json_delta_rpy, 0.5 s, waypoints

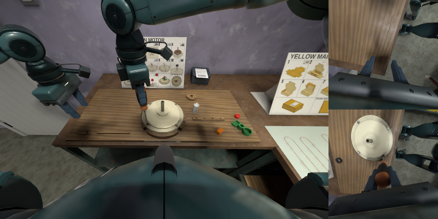R 383 76 221, 0 0 -100, -94 -35 0, 29. L 370 301 173, 1 -1 -100, -100 0 -1, 46. Base. Head 0 48. Camera 107 0 462, 67 0 -74, 0 -100 0

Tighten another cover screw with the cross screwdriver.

{"right": {"position": {"x": -0.4, "y": 0.8, "z": 8.3}, "rotation": {"roll": 0.6, "pitch": -0.1, "yaw": 30.1}, "grip": 0.01}, "left": {"position": {"x": 0.5, "y": 0.1, "z": -0.1}}, "head": {"pan": -0.1, "tilt": -0.1}}
